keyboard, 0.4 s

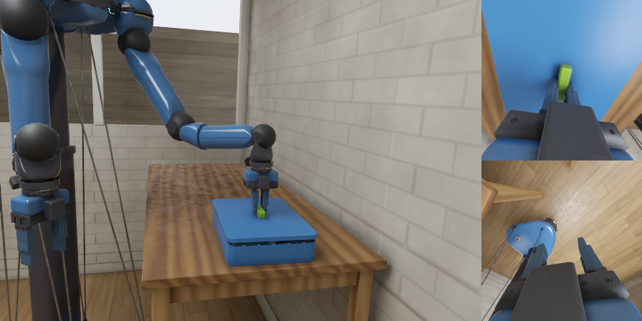R -385 328 678, 0 100 0, -36 0 -93, 62. L 69 340 1036, 0 100 1, -98 0 -20, 18. Base. Camera 434, 1 18 98, 100 -4 0

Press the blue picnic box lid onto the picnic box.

L> d1 f2 s1 x17
